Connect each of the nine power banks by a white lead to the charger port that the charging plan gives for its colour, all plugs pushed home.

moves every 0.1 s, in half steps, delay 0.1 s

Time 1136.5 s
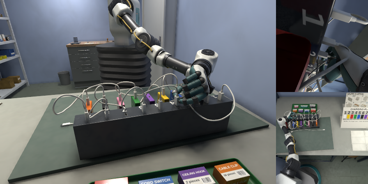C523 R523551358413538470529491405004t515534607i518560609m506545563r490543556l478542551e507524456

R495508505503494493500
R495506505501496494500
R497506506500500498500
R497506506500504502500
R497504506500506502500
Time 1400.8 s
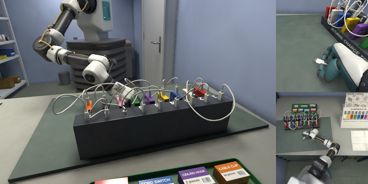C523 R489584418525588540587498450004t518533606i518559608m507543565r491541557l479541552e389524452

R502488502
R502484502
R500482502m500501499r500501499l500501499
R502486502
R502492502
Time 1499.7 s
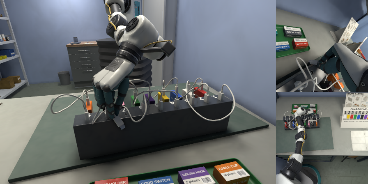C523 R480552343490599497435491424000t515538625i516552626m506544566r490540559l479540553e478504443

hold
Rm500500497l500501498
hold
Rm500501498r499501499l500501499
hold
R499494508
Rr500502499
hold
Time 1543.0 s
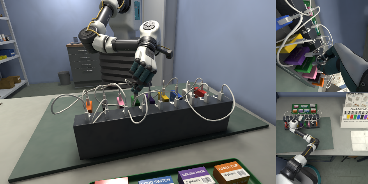C523 R494549375448582477531493405000t514536625i516556626m507543568r491541560l479540555e443515452

R499516508
Rt502510497i502487496
R499514504t502511496i502486495
R499514504t503512496i503484495m500501499r499501499
R500514502t504513496i503483494m500501498l500500499
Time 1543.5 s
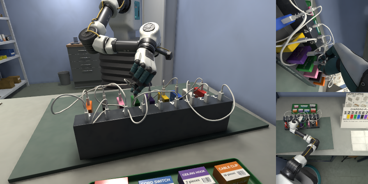C523 R494550375448582476531492405000t512536624i516557627m507543568r491541560l479540555e443516453

R500516502t504514496i503482494r499501498
R500516502t504515496i503481493m500500498r500501498l500501498
Rt505516495i504480492m500500498r500501498
R500516502t506517494i504479491m500500498r500501498l500501498
hold
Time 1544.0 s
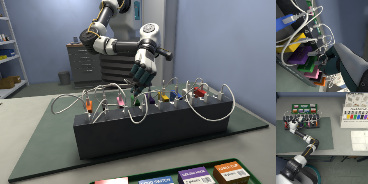C523 R494550375448582476531492405000t511536624i519557627m507544565r490542558l478541553e444517453

hold
R499514504t506518494i500479491m500501498r500501499l500500499
hold
R502498500500500500500
R500500500
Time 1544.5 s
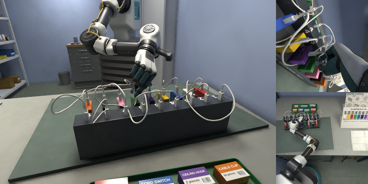C523 R494551375448582476531492405000t510536624i516557626m507545563r490543556l478542551e444517453

R498504502502500500500
R497502506
R499498504t506518494i504479492
Rt505511496i502487495m500500502r500499501l501499501
Rt504499499i500501498m500498507r500499504l500499503
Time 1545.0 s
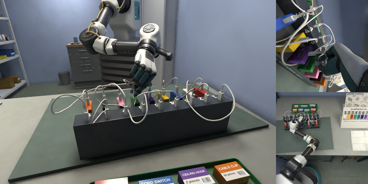C523 R494551375448582477530493405000t511536624i516557626m507545563r490543556l478542551e443517453

Rt504490500i499511499m500497508r500498505l501497506
Rt504489501i499513499m500499508r500498508l501498507
Rt502489501i499513500m500500505l501499505
Rt501495500i500506500r500499504
Rt500499500i500501500m499500502l500500501
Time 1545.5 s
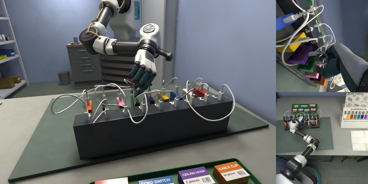C523 R494551375448582477530493405017t515524624i515570625m507543573r490540565l479539559e443517453

Rr500500501l500500501
hold
Rm500500501
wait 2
R504490503500498500500t500499500i500501500
R506482503
R507472503
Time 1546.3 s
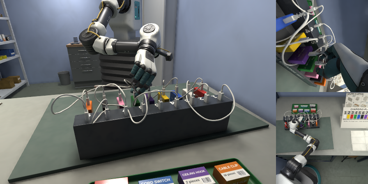C523 R494550376448582477531493405018t515524624i515570625m506543574r490540566l479539560e443516452

R511470504
R521476506i500499500
R529488509498498500500
R535492511
R533494510496496499500t500501500i500501500
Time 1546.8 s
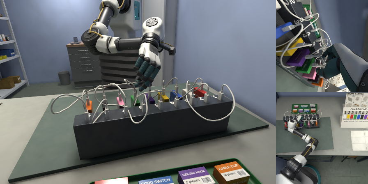C523 R499546377449582476532492406018t515523624i515570625m506543574r490540566l479539560e449520453

R529500509t500505499i500496499m500500499r500500499l500500499
R525506509496496499500t500503500i500497500m500501500r500499500l501500500
R521508508t500504499i500496499m500500499r500500499
R515504507498498500500t501509498i501492498m500500497r500500498l500501498
R509500506t500501500i500499500m500500501r500501500l500501500
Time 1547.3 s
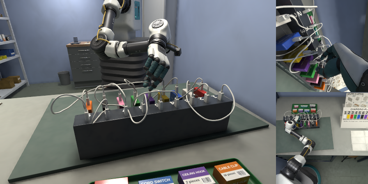C523 R505547378450582473534490407013t515527624i516567625m506544574r490540566l479539559e456525457

Rt500506499i500495499m500500499r500500499l500500499
Rt499497501i499503501m500500502r500500501l500500501
Rt500505499i500495499m500500499r500500499l500500499
Rt500494501i499504501m500500501r500500501l500500501
Rt500495501
hold
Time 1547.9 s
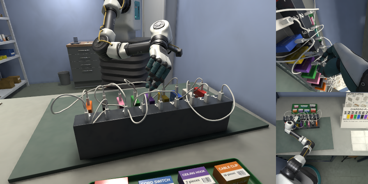C523 R506547378450582473535490407008t515531623i515564624m506543573r490540565l479539559e456526457

Rt500504501i500498501
R500498502t500505500
R500498500t500506500i500496500
Rt500505500i501494500
Rt500504500
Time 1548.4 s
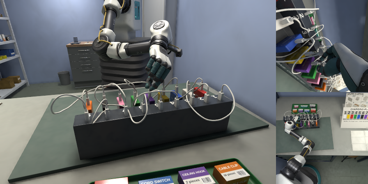C523 R506547378450582473535490407006t515532624i515564625m506543574r490540566l479539559e456526457

Rt500504500i501495500
Rt500505500i500495500
Ri500495500
Rt500505500i500495500
Rt500505500i501494500
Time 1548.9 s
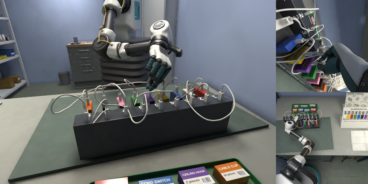C523 R506547378450582473535490407000t515538625i516556626m506543574r490540566l479539559e456526457

Rt500504499i501496499
Rt501509497i502490497m500500499r500500499l500500499
Rt501514495i502486495m500500497r500500497l501500497
Rt501515495i502485495
Rt501510497i501490497m500500497r500500497
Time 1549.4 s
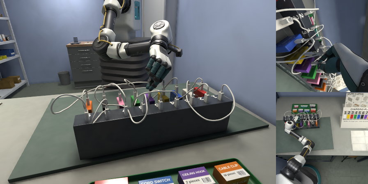C523 R506547378450582473535490407000t515539625i516554626m506543572r490540564l479539558e456526457

Rt501509497i501492497m500500497r500500497l500500498
Rm500500497l500500498
Rm500500497r500500497l500500498
Rm500500497r500501498l500501498
hold
R499502506
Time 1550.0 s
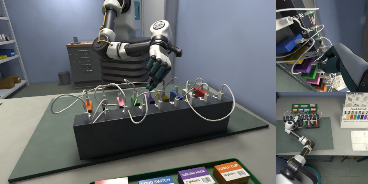C523 R506547378450582473535490407000t515540625i516555626m506544566r490541559l479540554e456526457

R499508508
R499512508
R499514508t502509498i502489497m500501500r499501499
R499516506t502510497i502487496m500501499l500501499
R499516504t503511497i502486496m500501498r500501498
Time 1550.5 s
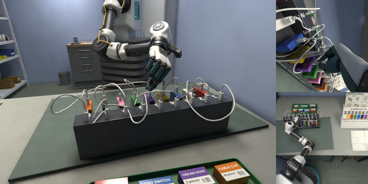C523 R506548379450582471535489407000t513541624i516556627m506544566r490542559l478541553e456526458

R497518504t504512496i503484495m500501498r500501498l500501498
R497520504t504513496i503483494m500500498r500501498
Rt504514495i503482493
Rm500500499
R497522504
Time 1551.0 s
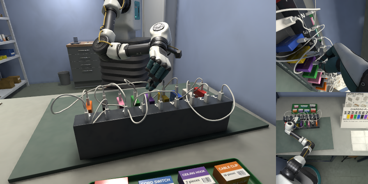C523 R506548379450582471535488407000t512542624i516556627m506545563r490543556l478542551e456527458

hold
hold
hold
R497522504
R495524505
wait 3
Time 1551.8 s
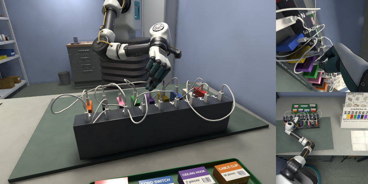C523 R506549379450582470535487407000t512542624i516557627m506545563r490543556l478542551e455527459

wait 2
R500504500502500500500
R498506498504500501500
R498502498
R498494502i503483494
Rt504507497i502490496m500500502r500499502l501499501
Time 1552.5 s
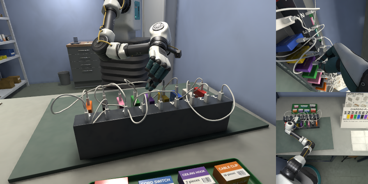C523 R506548379450582471535489407000t513541624i516555626m506545563r490543556l478542551e455526458

R500496502502500500500t503494500i500504499m500497505r500497504l501497503
Rt502485500i499513499m500499509r500498508l501498507
Rt502484500i499515499m500499508r500499507
Rt501486500
Rt500494500i499505500r500500502l500500502
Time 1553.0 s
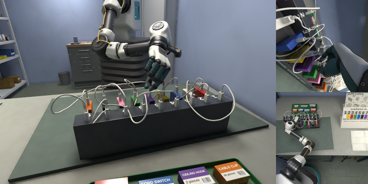C523 R506548379450582472535490407016t515525624i515569625m506543573r490540565l479539558e455526458

Rt500499500m500500502r500500502
Rr500500501l500500501
Ri500499500
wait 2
R502486502t500499500i500501500
R504474503i500501500
R507460503500502502500
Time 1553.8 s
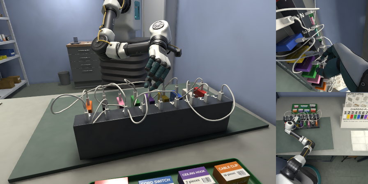C523 R506546379450582472535490407018t515523624i515570625m506543574r490540566l479539559e455525457

R513452505499502504500
R521440508499500506500
R531434510500498508500
R550442515499492514500
R571460523499484518500
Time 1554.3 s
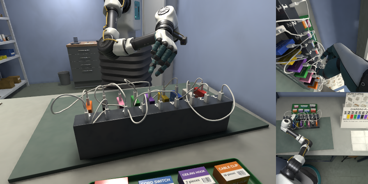C523 R512532380446579471537492407019t515523624i515571625m506543574r490540566l479539559e468526457

R584478530498480520500
R584490532498478520500
R572500530498478520500
R556506527499482516500
R539508520498486510500
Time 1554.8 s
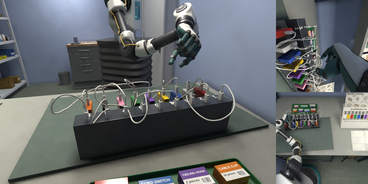C523 R531530386439569461553499415019t515523624i515571625m506543574r490540566l479539559e490530467

R528504515499490506500
R515500509499494504500
R505498505
hold
hold
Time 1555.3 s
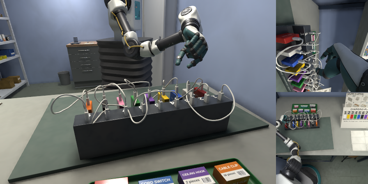C523 R535532388439567457557500418019t515523624i515571625m506543574r490540566l479539559e493531470

hold
hold
R497496504
R495496503
hold
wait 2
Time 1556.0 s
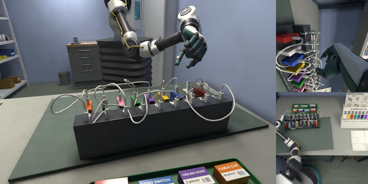C523 R535531388439567457557500418019t515523624i515571625m506543574r490540566l479539559e492531469

R507502505501504496500t500501500
R513508507504508491500t500505499i500496499m500500499r500500499
R521514506507512485500t500502500i500498500m500501500r500500501
R526516505508516481500t500504499i500496499m500500499r500500499
R527524507508518477500t500508499i501493499m500500497r500500497l500500498
R525528507509518475500t500501500i500499500m499500500r500500499l501500500
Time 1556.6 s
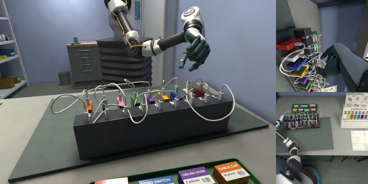C523 R539536389443575467549498413014t515527624i515568625m507544574r490540566l479539559e497529470

R513532505508514479500t500504499i500496499m500500499r500500499l500500499
R504532503505510485500t499495501i499504501m500500502r500500502l500500501
R496530501504506489500t500496501l500500501
R494526501504504491500
R494518501503502493500
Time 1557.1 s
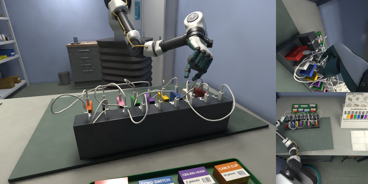C523 R542545389452585476540497408014t515527624i515568625m506543574r490540566l479539559e496530470

R496512501t500499500
hold
hold
hold
Rt500505500i500496500
R499498504
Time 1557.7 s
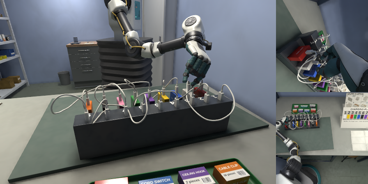C523 R542547389454586478539497408015t515526624i515568625m506543574r490540566l479539560e495530470

Rt500505500i500495500
Rt500504500i501495500
Rt500504500i501495500
Rt500504500i501495500
Rt500504500i500495500
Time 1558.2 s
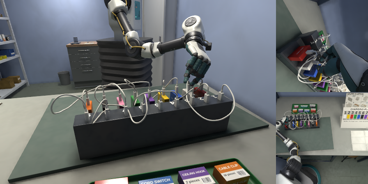C523 R542548389454586478539497408004t515533624i516561625m506543574r490540566l479539560e495530470

Rt500504500i500495500
Rt499504500i500495500
Rt500504500i501495500
Rt500501499i500498499
Rt500507498i501493498m500500499r500500499l500500499
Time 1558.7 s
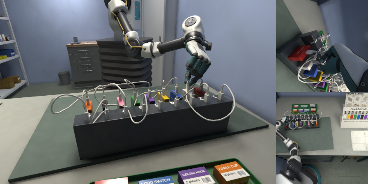C523 R542548389454586477539497408000t515537625i516556626m506543574r490540566l479539560e495530470

Rt501510497i502490497m500500497r500500497l500500497
hold
Rt501510497i502490496m500500497r500500497
Rt501511497i502489496m500500497r500500497l501501498
Rt501512496i502488495m500500497l501501498
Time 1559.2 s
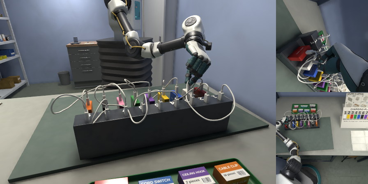C523 R542548389454586477539497408000t516538624i517554626m506543570r490540563l478539557e495530470

Rt501513496i502487495m500500497r500500497l501501498
Rt501513495m500500497r500500497l500500498
hold
Ri502486495m500500497r500501498l500500498
hold
